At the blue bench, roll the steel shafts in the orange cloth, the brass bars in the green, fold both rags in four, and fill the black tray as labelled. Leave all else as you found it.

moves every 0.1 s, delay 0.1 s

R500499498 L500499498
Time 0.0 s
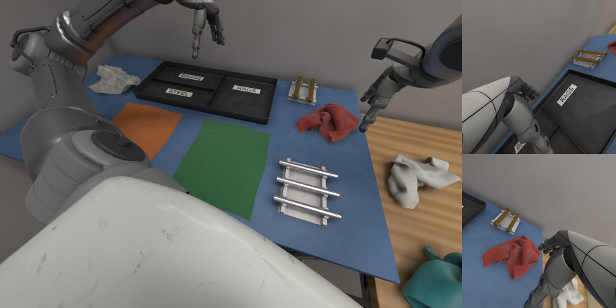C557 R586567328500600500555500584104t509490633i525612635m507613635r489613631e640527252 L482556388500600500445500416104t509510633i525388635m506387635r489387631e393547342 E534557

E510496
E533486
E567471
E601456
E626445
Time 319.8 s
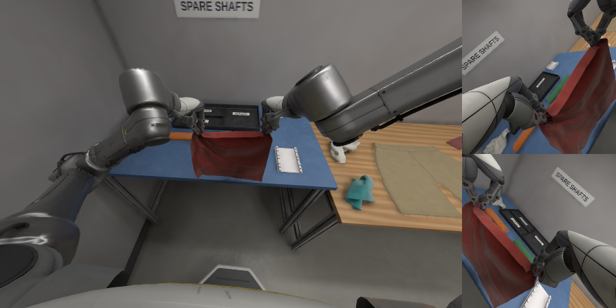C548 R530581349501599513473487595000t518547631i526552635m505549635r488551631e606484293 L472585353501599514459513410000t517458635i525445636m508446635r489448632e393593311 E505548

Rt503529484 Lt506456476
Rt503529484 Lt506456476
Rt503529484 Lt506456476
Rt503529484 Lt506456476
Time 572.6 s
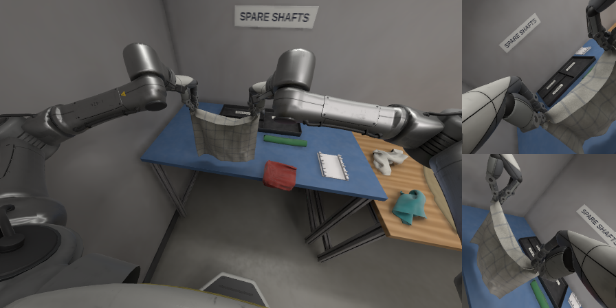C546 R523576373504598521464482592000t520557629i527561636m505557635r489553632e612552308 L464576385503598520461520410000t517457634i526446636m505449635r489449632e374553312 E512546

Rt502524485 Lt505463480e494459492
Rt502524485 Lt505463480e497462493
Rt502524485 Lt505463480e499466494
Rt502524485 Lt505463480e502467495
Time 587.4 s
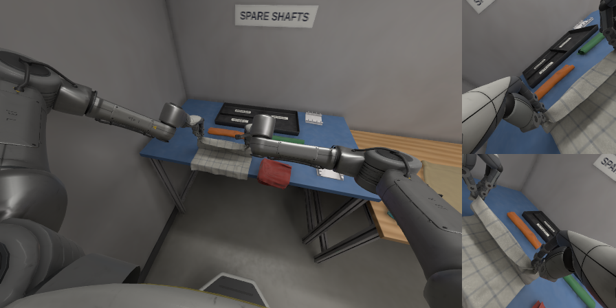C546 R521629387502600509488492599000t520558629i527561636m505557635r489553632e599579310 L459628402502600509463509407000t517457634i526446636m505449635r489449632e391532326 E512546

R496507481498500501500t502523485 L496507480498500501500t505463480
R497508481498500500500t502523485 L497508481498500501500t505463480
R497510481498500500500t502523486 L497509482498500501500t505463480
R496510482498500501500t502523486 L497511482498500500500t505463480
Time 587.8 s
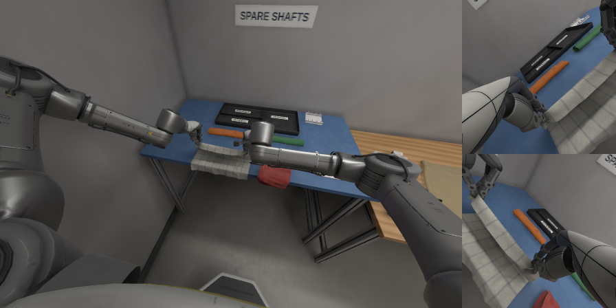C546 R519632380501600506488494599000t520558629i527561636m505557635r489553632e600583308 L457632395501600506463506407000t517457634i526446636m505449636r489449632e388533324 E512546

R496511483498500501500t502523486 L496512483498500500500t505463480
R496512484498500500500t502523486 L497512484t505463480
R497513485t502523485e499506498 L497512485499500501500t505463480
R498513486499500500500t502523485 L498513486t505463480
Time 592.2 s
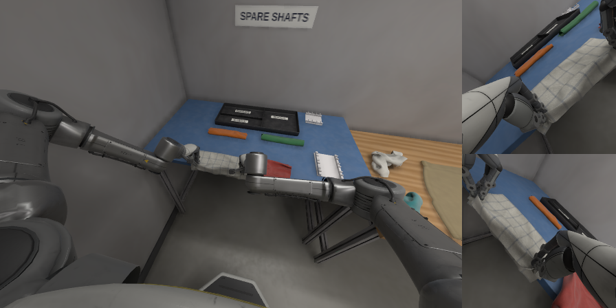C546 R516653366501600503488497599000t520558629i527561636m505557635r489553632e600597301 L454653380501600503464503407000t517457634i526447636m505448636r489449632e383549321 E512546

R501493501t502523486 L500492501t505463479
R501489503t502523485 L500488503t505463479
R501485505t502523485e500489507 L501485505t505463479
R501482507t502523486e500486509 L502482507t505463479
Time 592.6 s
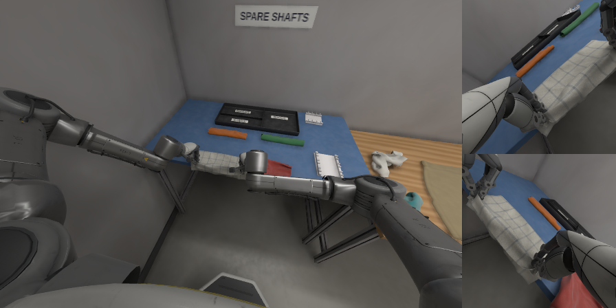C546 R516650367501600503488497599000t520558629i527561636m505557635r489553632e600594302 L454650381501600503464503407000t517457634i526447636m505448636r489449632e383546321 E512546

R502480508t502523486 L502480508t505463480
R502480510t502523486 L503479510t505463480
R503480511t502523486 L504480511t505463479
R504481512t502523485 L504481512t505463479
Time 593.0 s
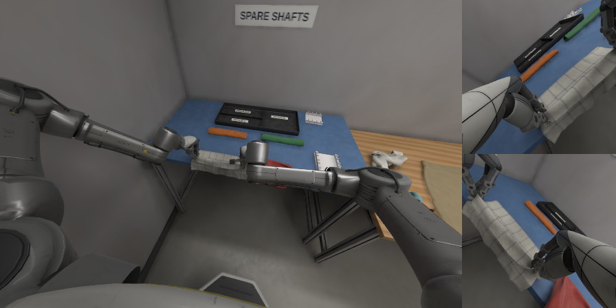C546 R516643370501600503488497599000t520558629i527561636m505557635r489553632e600590305 L454643385501600503464503407000t517457634i526446636m505448636r489449632e383541321 E512546

R505481514501500500500t502523485 L504482513501500501500t505463479e511487507
R505482515502500500500t502523486 L505482515502500500500t505463480e511488507
R505484516t502523486 L505483516t505463480
R506486516502500500500t502523486 L505485516502500500500t505463479
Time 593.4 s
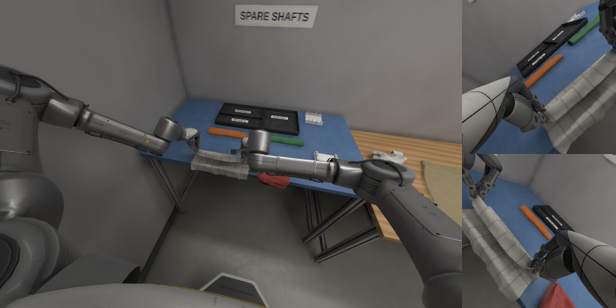C546 R518635377501600505488496599000t520558629i527561636m505557635r489553632e600584308 L456635392501600505464505407000t517457634i526447636m505448636r489449632e387535323 E512546

R506487517502500500500t502523486 L505487517502500500500t505463479
R506488517502500499500t502523485 L506488518502500500500t505463479
R505490518502500499500t502523485e495490506 L506490517502500500500t505463480
R505492517503500500500t502523486e496492505 L506491517503500499500t505463480
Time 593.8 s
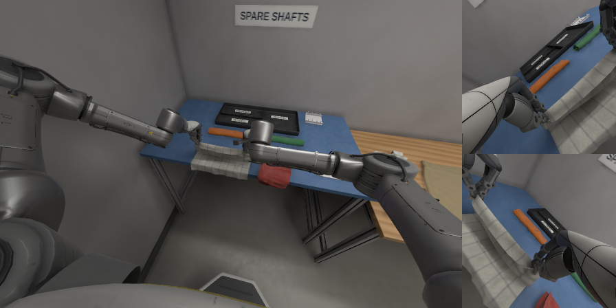C546 R520631385502600507488494599000t520558629i527561636m505557635r489553632e598580310 L458631400501600507463507407000t517457634i526447636m505448636r489449632e391533325 E512546

R506494517503500500500t502523486 L505493518t505463479
R506496517t502523486 L505496517502500500500t505463479
R505498517502500500500t502523486 L506498516502500500500t505463479
R505501515t502523486 L505501515t505463479
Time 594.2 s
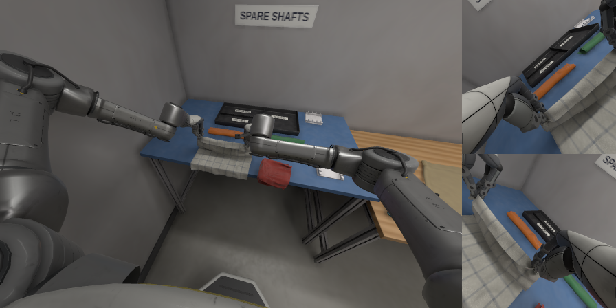C546 R522629393502600509488491599000t520558629i527561636m505557635r489553632e597578311 L460629407502600509463509407000t517457634i526447636m505448636r489449632e394534328 E512546

R504503513t502523485 L504503513t505463480
R504504510t502523485 L504503511t505463480
R503503507t502523486 L503502507501500500500t505463479
R502502501t502523486 L501501502t505463479
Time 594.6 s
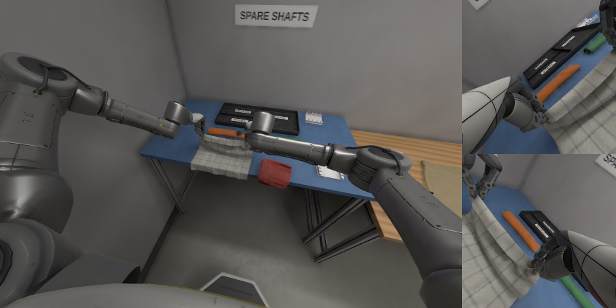C546 R523630398502599510488490599000t520558629i527561636m505557635r489553632e595579311 L461630413502600510463510407000t517457634i526447636m505448636r489449632e397536330 E512546

R500500496t502523486 L500500496t505463479
R499499490t502523486 L499499490t505463479
R498498486t502523486 L498499486t505463480e496497497
R497499484t502523485 L496499484t505463480e496497497
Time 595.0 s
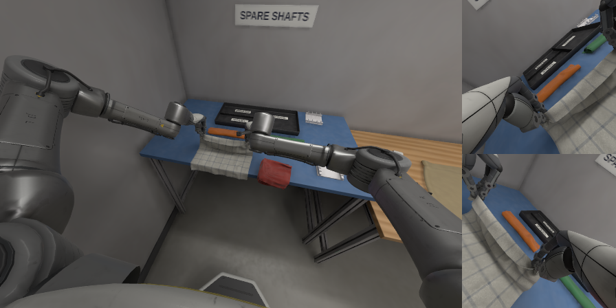C546 R522631397502599510488490599000t520558629i527561636m505557635r489553632e596580310 L461631411502599510464511407000t517457634i526447636m505448636r489449632e395536329 E512546

R497500483499500500500t502523485 L497500483499500500500t505463479e494499496
R497502482498500500500t502523486 L496502482t505463479
R496503482t502523486 L497503481498500501500t505463479
R496505482498500500500t502523486e502502498 L497504482498500501500t505463479
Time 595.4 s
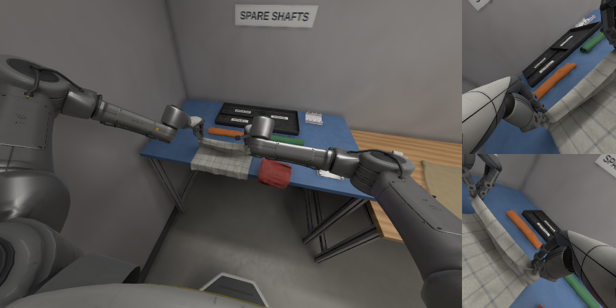C546 R521631391502600509488491599000t520558629i527561636m505557635r489553632e597581310 L459631406502599510464510407000t517457634i526447636m505448636r489449632e392535327 E512546

R497506483498500501500t502523486 L496505483498500501500t505463480
R497507483498500501500t502523486 L497508483498500500500t505463480
R497509484498500500500t502523485 L497509484497500500500t505463479
R497510485497500500500t502523485 L497510485t505463479
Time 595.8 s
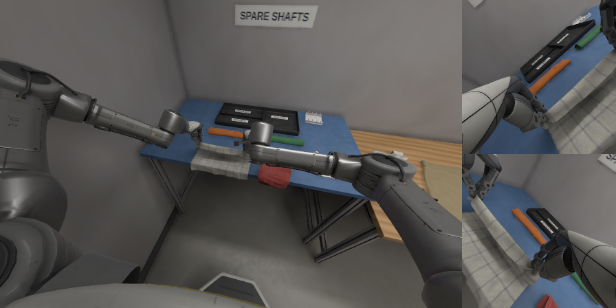C546 R519635384501600507488493599000t520558629i527561636m505557635r489553632e599583308 L457635398502600507464507407000t517457634i526447636m505448636r489449632e389536325 E512546

R497511485t502523486 L497510485498500501500t505463479
R497512485498500501500t502523486 L498511486t505463480
R498511487t502523486 L498512487t505463480
R499512489t502523486 L498512488499500500500t505463479
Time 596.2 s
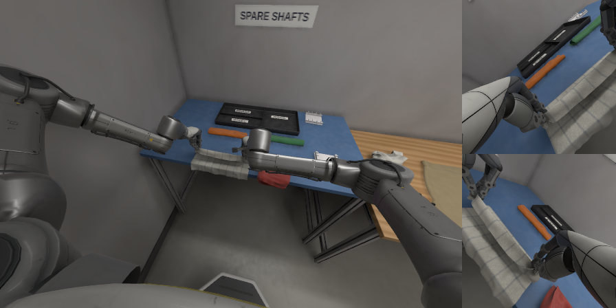C546 R518639379501600504488496599000t520558629i527561636m505557635r489553632e599586307 L456639393501600504464504407000t517457634i526447636m505448636r489449632e388538324 E512546

R498513489t502523485 L498512489t505463479
R498513490t502523485e498506498 L499512490t505463479
R498512491t502523486 L499513491t505463480
R499512492t502523486 L499512492t505463480e500509501
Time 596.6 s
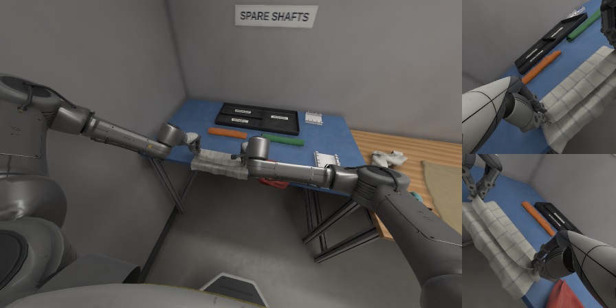C546 R517644375501600504488496599000t520558629i527561636m505557635r489553632e599590305 L455644389501600503464503407000t517457634i526447636m505448636r489449632e386542323 E512546

R499512493t502523486 L499512493t505463479e502510502
R500511494t502523486 L500511494t505463479e502510502
R500510495t502523485 L500510495t505463479
R500509496t502523485 L500508496t505463480
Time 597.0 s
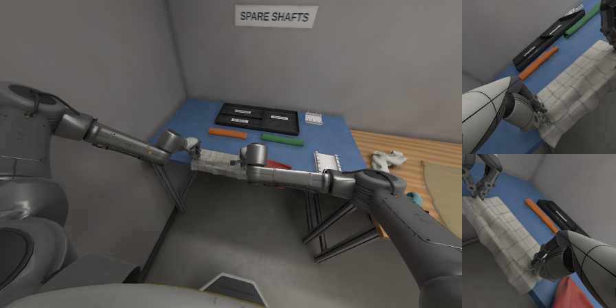C546 R516650372501600504488496599000t520558629i527561636m505557635r489553632e599593304 L455650387501600503464503407000t517457634i526447636m505448636r489449632e385547323 E512546

R501506497t502523486 L500506497t505463480
R501504498t502523486 L500504497t505463479
R501502498t502523486 L500502498t505463479
Rt502523486 Lt505463479
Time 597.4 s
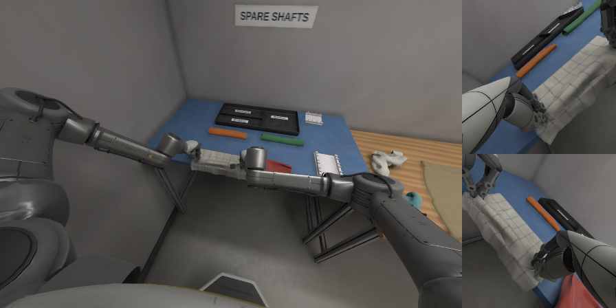C546 R516653372501600504488496599000t520558629i527561636m505557635r489553632e598595303 L455653386501600503464503407000t517457634i526446636m505448636r489449632e385549323 E512546

Rt502523486 Lt505463480
Rt502523485 Lt505463480
Rt502523485 Lt505463479
Rt502520488i494477490m501491495r500501500 Lt504466482i493522489m500511493r500499500
Rt499504497i496489495m501499498r499507500 Lt501482492i498506497m501500497r500492500
R500499497t496483504i498503499m501509500r500514501 L500500497t499503499i500491500m501487501r500481502
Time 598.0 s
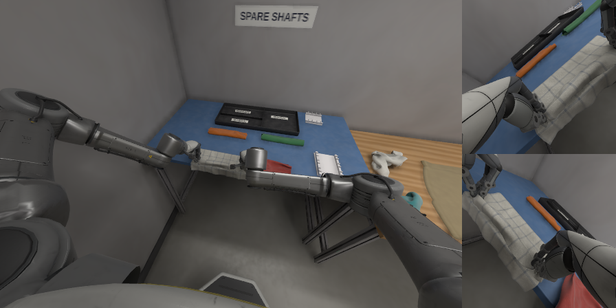C546 R516653371501600504488496599000t520558629i527561636m506557635r489554632e598595303 L454653386501600503464503407000t517457634i526446636m507448636r489448632e385549323 E512546

R500499496t495473505i498510499m500513500r500517501 L500499496t498512501i500484501m499482501r500486500
R500499495t494469506i499508499m501514501r500511500 L500499495t497516502i499484500m499484500r500492499
R500499495t496479503m500509500r500505499 L500498495t498512501i499489499m500492499r500496499
R500499495t499495501m500502500 L500499495t499504500i499497499m500498499
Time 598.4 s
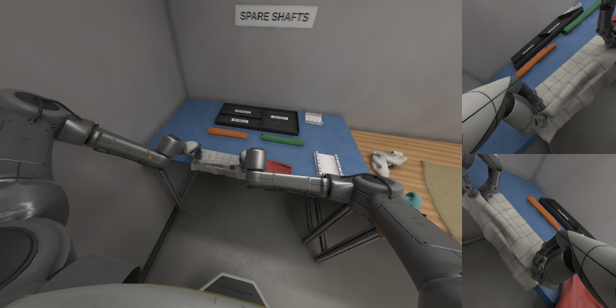C546 R516653370501600504488496599023t515531634i525570635m506571635r489570632e599596302 L454653385501600503464503407022t515468634i526430636m506429636r489432631e384550322 E512546

R500499495t500502500 L500499495i500501500
R500500494 L499499494t500499500
R499500494i500499500 L499498494i500501500
R499499494 L500499494
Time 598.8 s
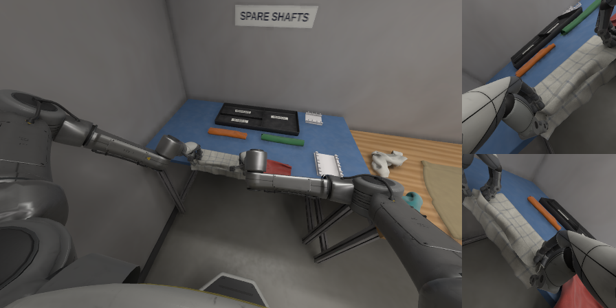C546 R516653368501600504488496599025t515530634i525571635m506571635r489571631e599596302 L454653383501600503464503407024t515470634i525429636m506429635r489429632e383550321 E512546

R499499493 L500499493
R500499493 L499499493
R499500492 L499499492
R499499492 L499499492
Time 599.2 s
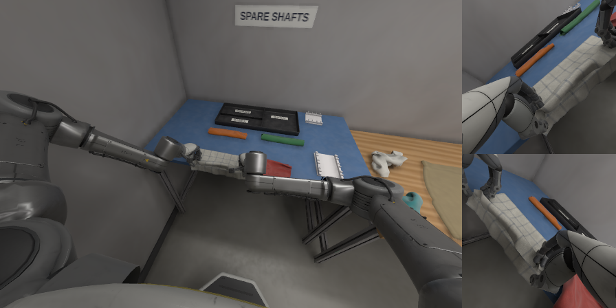C546 R515653367501600504488496599024t515530634i525570635m506571635r489571631e599597301 L453653381501600503464503407024t515470634i525430635m506429635r489429632e382550320 E512546

R499499492 L499499492
R499499492 L499499492
R499499492 L499499492
R499499492 L499499492
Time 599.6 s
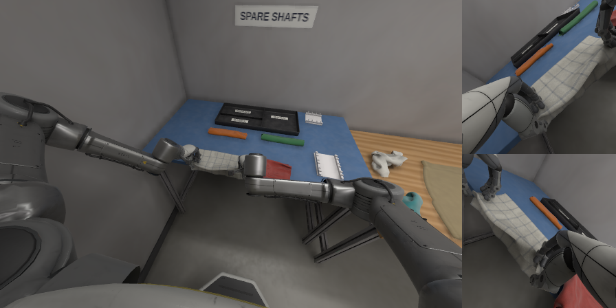C546 R514653363501600504489496599024t515530634i525570635m506571635r489571631e599598300 L453653378501600503464503407024t515470634i525430635m506429635r489429632e381550319 E512546

R499500492 L499500492
R499502492 L499501492
R499502492m500499500e499500501 L499501493
R499502492 L499501493e501499502
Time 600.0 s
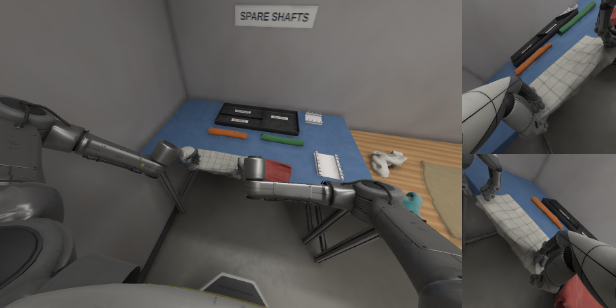C546 R514654361501600504488496599024t515530634i525570635m506571635r489571631e600599300 L452654375501600503464504407024t515470634i525430635m506429635r489429632e379551318 E512546

R499501492 L499501492
R499500492 L499499491
R499497491 L499497490
R498495490 L499495490
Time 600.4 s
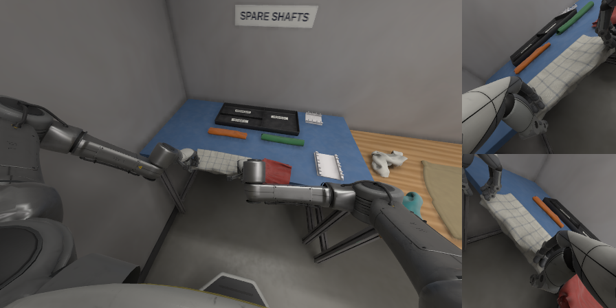C546 R513654358501600504488496599023t515530634i525570635m506570635r489571631e600599299 L451654372501600503464504407024t515470634i525430635m506429635r489429632e378550316 E512546

R498493490 L499494490
R499493492 L498494491
R500495494 L499495494
R500497496 L500496496
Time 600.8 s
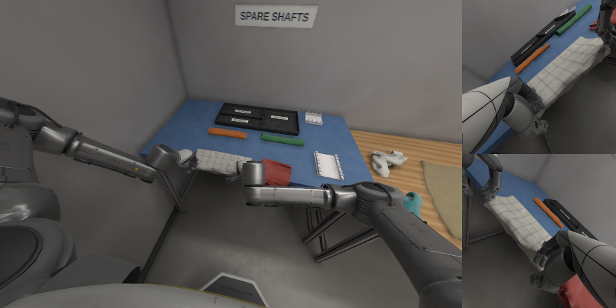C546 R512652355501600504488496599023t515530634i525570635m506570635r489571631e600600299 L450652369501600503464504407024t515470634i525430635m506429635r489429632e376548315 E512546

hold
hold
hold
R499499497502500500500t499497500i500504500m500504500r500504500 L502497499500502500500t499503500i500496500m500497500r500496500
R498499495504500500500t499493500i500508500m500508500r500507500 L504495499500503500500t499507500i500493500m500493500r500492500
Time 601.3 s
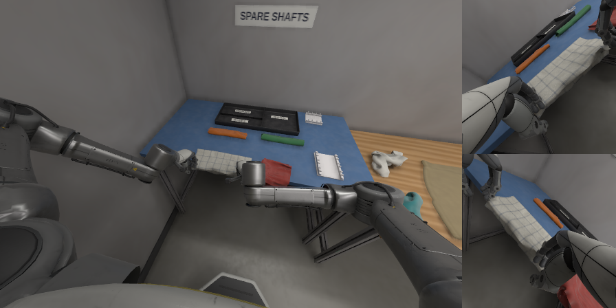C546 R512652354501600504488496599024t515530634i525570635m506570635r489571631e600600299 L450652369501600503464503407024t515470634i525429635m506429635r489429632e376548315 E512546

R495499492508501501500t498490500i500510500m500510500r500510500 L507491501500505500500t498509500i500490500m500491500r500490500
R493499491512501502500t498489500i500511501m500511501r500511500 L510487502500508500500i500493500
R491501489515502502500t498489499i500511500m500511500r500511500e494517490 L512484503500510500500
R489502488517502502500t499492500m500508500r500508500e492519490 L514483504500512500500
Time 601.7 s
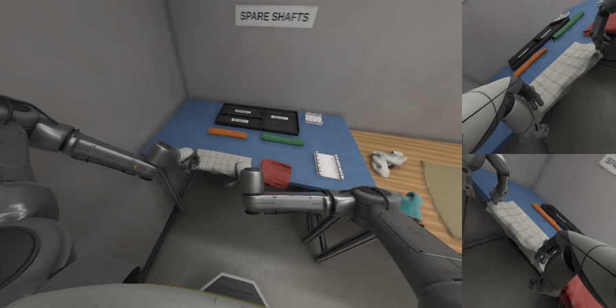C546 R510651352499599514489486598044t514521634i525581635m506581635r489582631e600603297 L453649369501600503457503410041t514478634i525420635m506420635r489419632e377546315 E512546

R487503489517502502500e489520490 L515485506500514500500
R486503492517502501500e486519491 L517487508500515500500
R486504496516502501500 L519489510500516500500
R485506499516502501500 L520492511500518500500
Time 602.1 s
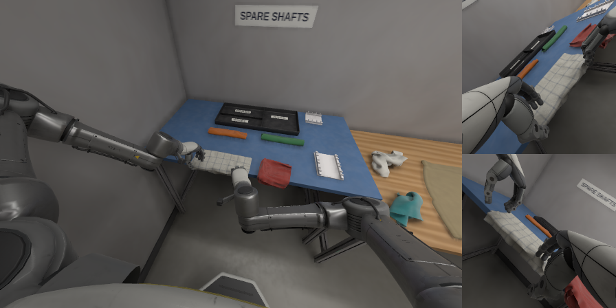C546 R504652350498592539493461592060t512513634i525589635m506589635r489589631e594613292 L460642373502600503438503421043t514479634i525419635m506419635r489419632e381539319 E512546

R485507500516502501500 L520493512500518500500
R485506500515502501500 L521494513500518500500
R486506500515502501500e479510498 L521493513500518500500
R486506501515502500500 L520493513500519500500
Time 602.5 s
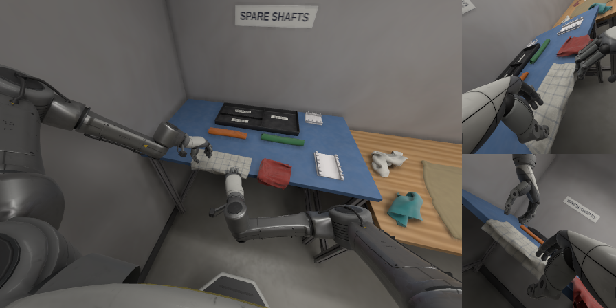C546 R499654350498583556496444583060t512513634i525589635m506589635r489589631e588618290 L467640378502600502422503437043t514479634i525419635m506419635r489419632e388537324 E512546

R485507501515502500500 L520494513500518500500
R485507502514502500500 L519495513500518500500
R485506504514501501500 L519497513500518500500
R486505505514501500500 L519498514500518500500
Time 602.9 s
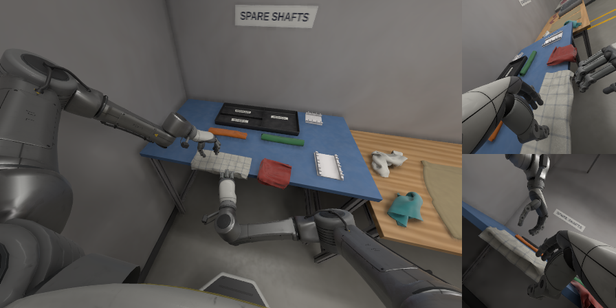C546 R492657352500567574499426567060t512513634i525589635m506589635r489589631e576623288 L475638384503600501407503463043t514479634i525419635m506419635r489419632e401533333 E512546

R487505506514501500500 L519501515500518500500
R486505507514501500500 L519501516500518500500e530516515
R486506507513501500500 L518502515500518500500e532519515
R486505507513501500500 L517502514500518500500e531521513
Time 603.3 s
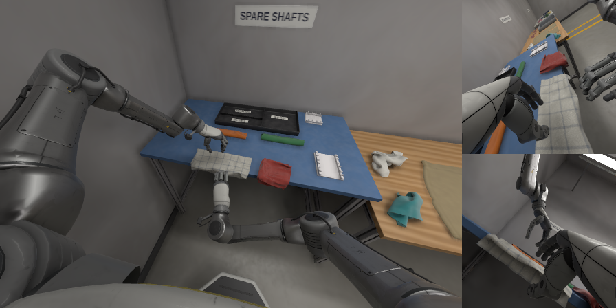C546 R486658355501553585500415553060t512513634i525589635m506589635r489589631e567624287 L482639390503600500401503485043t514479634i525419635m506419635r489419632e410536337 E512546

R487504506512501500500 L516501513501516500500e530522512
R489504505510500500500 L514501511501514500500e526522509
R493502503507500500500e480504493 L510501507500510500500e520519506
R496501501504500500500e488505492 L507500503500506500500e514515504
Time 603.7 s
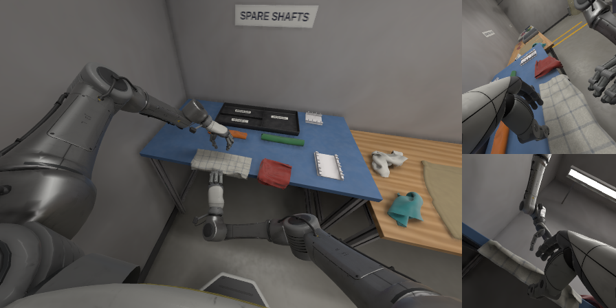C546 R480660359502537593501407537060t512513634i525589635m506589635r489589631e554626284 L489640397504600500401504511043t514479634i525419635m506419635r489419632e423544342 E512546

R499499500502500500500 L504499501e508508502
R500499499 Le504508501
hold
hold
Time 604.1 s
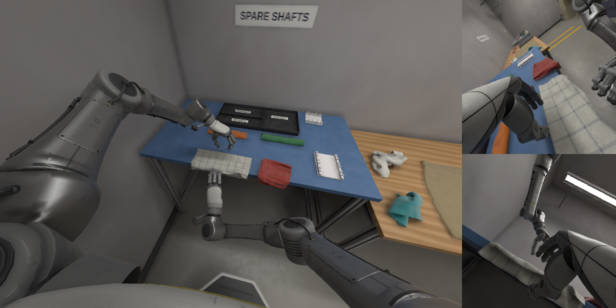C546 R479660359502534594501406534060t512513634i525589635m506589635r489589631e553627283 L490640398504600500401504514043t514479634i525419635m506419635r489419632e424546342 E512546

R500499501
R499499504e495502497
R497498509e492502496
R496497512e489500498
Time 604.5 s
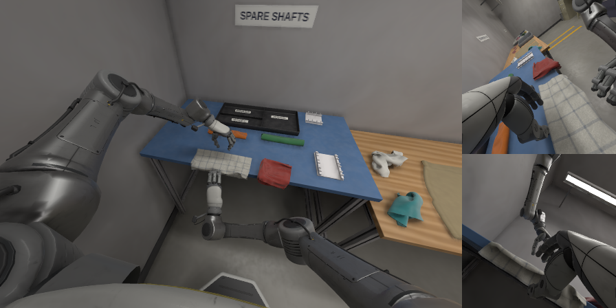C546 R479660361502534594501406534060t512513634i525589635m506589635r489589631e551628282 L490640398504600500401504514043t514479634i525419635m506419635r489419632e424546342 E512546

R494496514e487496503
R494496514
R497495514
R500495512
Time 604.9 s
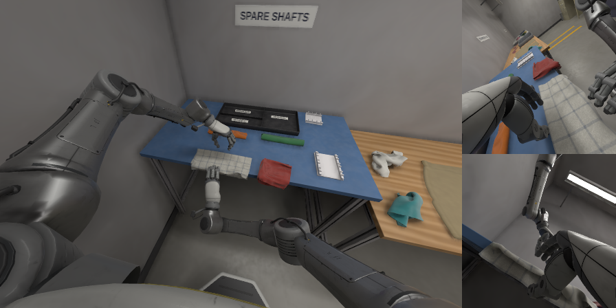C546 R476659367502534594501406534060t512513634i525589635m506589635r489589631e547626284 L490640398504600500401504514043t514479634i525419635m506419635r489419632e424546342 E512546

R502495510
R503494509
R503493507
R503492505
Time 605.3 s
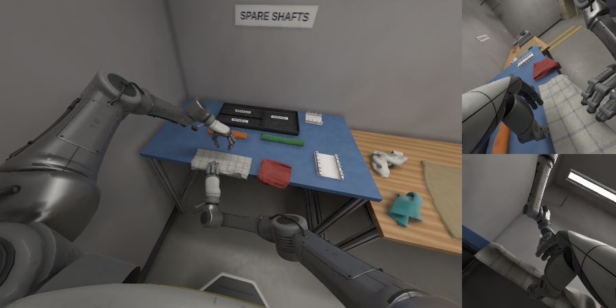C546 R477657372502534594501406534060t512513634i525589635m506589635r489589631e547624285 L490640398504600500401504514043t514479634i525419635m506419635r489419632e424546342 E512546

R502491502
R501490500
R501490499
R501489500
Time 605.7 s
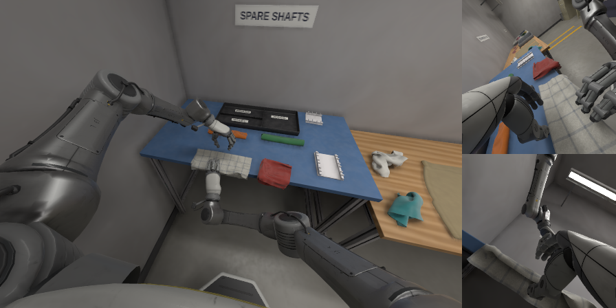C546 R477654373502534594501406534060t512513634i525589635m506589635r489589631e549623287 L490640398504600500401504514043t514479634i525419635m506419635r489419632e424546342 E512546

R501489500
R501489500
R501490499
R501490499
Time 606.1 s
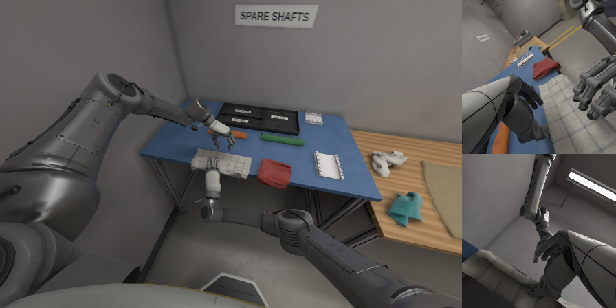C546 R477650374502534594501406534060t512513634i525589635m506589635r489589631e551622288 L490640398504600500401504514043t514479634i525419635m506419635r489419632e424546342 E512546

R501490499e502495506
R501490500e501493508
R501493500e500494506
R501495499
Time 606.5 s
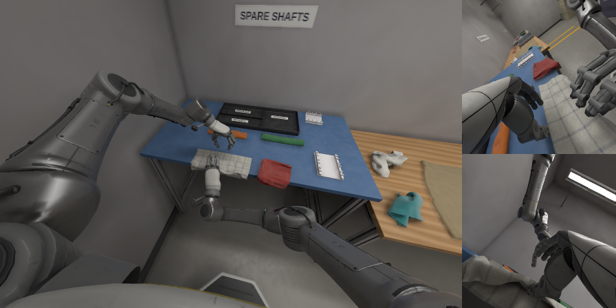C546 R477647374502534594501406534060t512513634i525589635m506589635r489589631e552620291 L490640398504600500401504514043t514479634i525419635m506419635r489419632e424546342 E512546

hold
hold
hold
hold
hold
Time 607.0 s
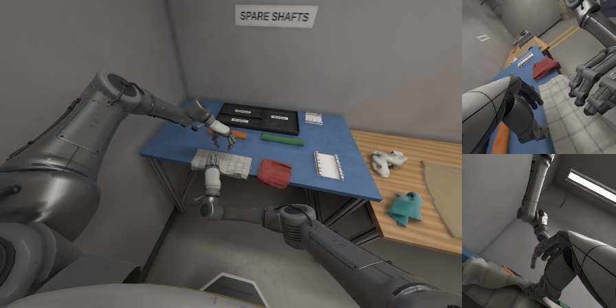C546 R477646374502534594501406534060t512513634i525589635m506589635r489589631e552620291 L490640398504600500401504514043t514479634i525419635m506419635r489419632e424546342 E512546

R500499497
R500500495
R500501494
R500502493
R500503493
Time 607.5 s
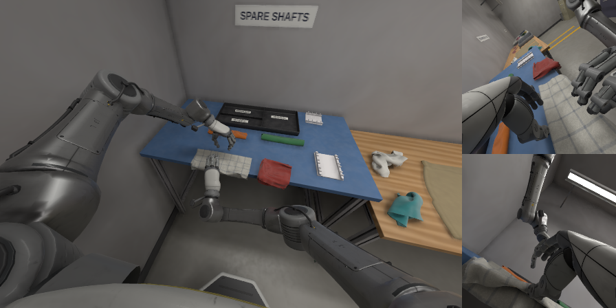C546 R477647372502534594501406534060t512513634i525589635m506589635r489589631e552621290 L490640398504600500401504514043t514479634i525419635m506419635r489419632e424546342 E512546

R500505493
R501506493
R502507492
R502508492
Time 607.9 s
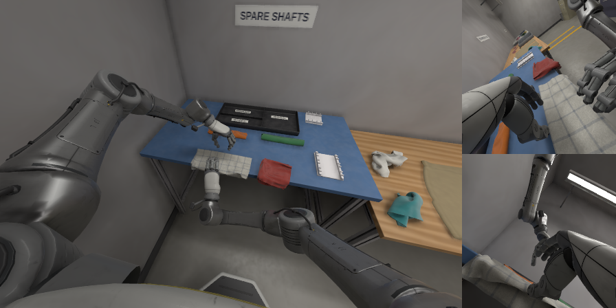C546 R477650369502534594501406534060t512513634i525589635m506589635r489589631e552623288 L490640398504600500401504514043t514479634i525419635m506419635r489419632e424546342 E512546

R503508492
R503509492500501500500
R504510493
R504512494500501500500
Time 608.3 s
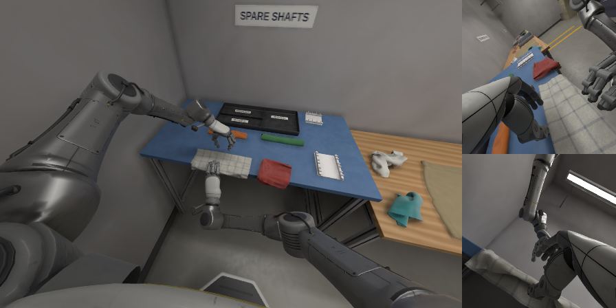C546 R478654367503534594501406534060t512513634i525589635m506589635r489589631e551625286 L490640398504600500401504514043t514479634i525419635m506419635r489419632e424546342 E512546

R505513495500501500500
R505513495500502500500
R505512495
R504511495
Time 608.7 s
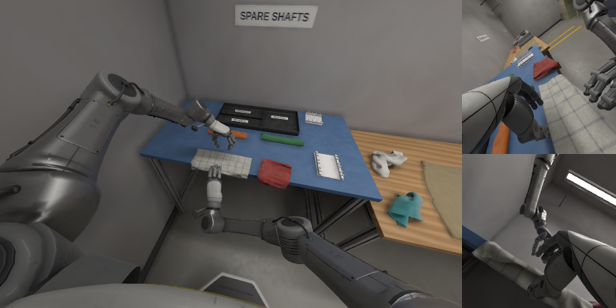C546 R480660365504534594501406534060t512513634i525589635m506589635r489589631e550627283 L490640398504600500401504514043t514479634i525419635m506419635r489419632e424546342 E512546

R504508496500501500500
R503505497
R502502498
hold
